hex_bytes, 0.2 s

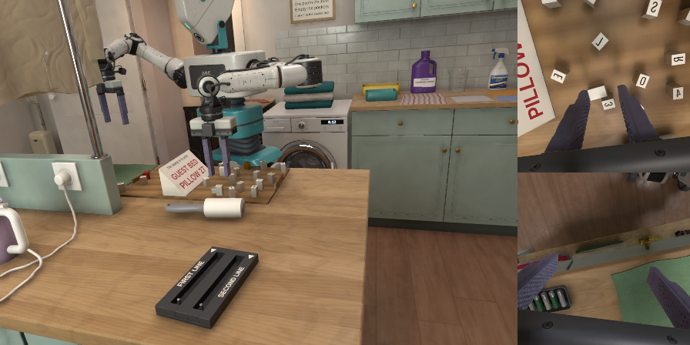R -626 259 1512, 0 100 0, 79 0 -62, 128. L -150 360 1037, 1 100 0, 96 -1 -29, 41. Base. Camera 433, -3 34 94, 100 8 0

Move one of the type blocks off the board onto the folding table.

8008008008008008000007F579280F8107FD6D8ADC800800800
